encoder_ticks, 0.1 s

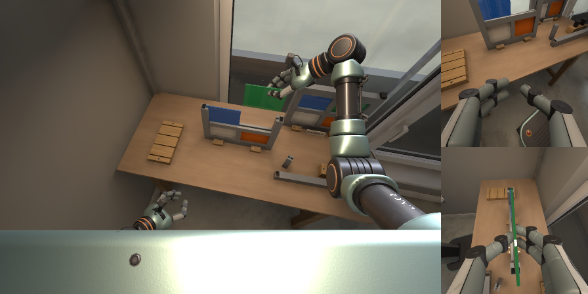R joints 35 12 80 50 -100 23, 618 -176 1178, 19 62 -76, 97 -24 4, 0, tips 0 -7 145, 12 8 146, -12 7 146. L joints -47 3 118 51 -35 19, 297 142 975, 64 -45 -62, -62 -78 -7, 18, tips 0 18 145, 12 -17 146, -12 -17 146. Torso joints 940. Base. Head 0 61. Camera 118 0 1684, 48 0 -87, 0 -100 0
2445,2184,2960,2622,909,2312,0,0,-7,145,12,8,146,-12,7,146,1513,2082,3395,2631,1648,2269,18,0,18,145,12,-17,146,-12,-17,146,940,0,0,2048,2047,2741

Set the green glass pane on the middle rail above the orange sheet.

2429,2182,2932,2619,940,2281,0,0,16,131,12,-11,136,-12,-11,136,1513,2083,3395,2632,1648,2270,18,0,18,145,12,-17,146,-12,-17,146,940,0,0,2048,2047,2741
